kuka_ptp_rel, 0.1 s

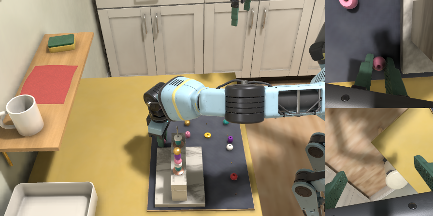R joints 153 9 -92 76 -61 100 -111, 499 -3 297, 0 0 -100, 0 100 0, 110. L joints -32 132 38 75 117 -64 23, 588 446 22, 1 -1 -100, -17 98 -1, 19. Torso joints 316. Camera 110 1140 974, 41 -60 -69, -86 -50 -7

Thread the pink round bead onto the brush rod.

R: PTP_REL {A1 0.01, A2 0.03, A3 0.01, A4 0.05, A5 0.01, A6 -0.01, A7 0.02}
L: PTP_REL {A1 0.81, A2 -0.11, A3 0.02, A4 0.19, A5 0.06, A6 -0.72, A7 0.04}
L: GRIP(0.0)
